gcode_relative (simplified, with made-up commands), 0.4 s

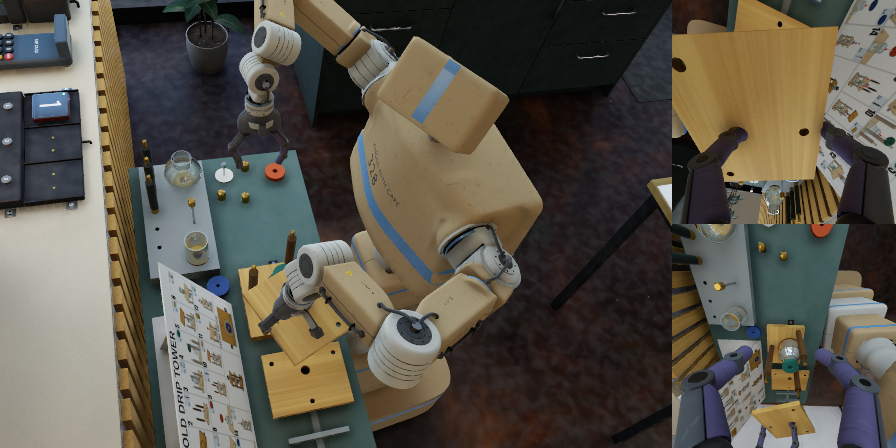R 318 -200 287, 2 17 -98, -99 11 0, 73, tips 0 -45 146, 0 45 147. L 367 156 216, 5 -16 -99, 96 29 0, 77, tips 0 48 146, 0 -46 147. Base. Camera 614 665 1436, -29 -47 -83, -93 35 13

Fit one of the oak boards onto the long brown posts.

T1 G91 G1 X0.1 Y-0.6 Z-0.1 A0.0 B0.0 C0.0 S73.3
T2 G91 G1 X0.5 Y-89.5 Z-3.3 A-0.3 B-0.2 C-16.1 S62.4
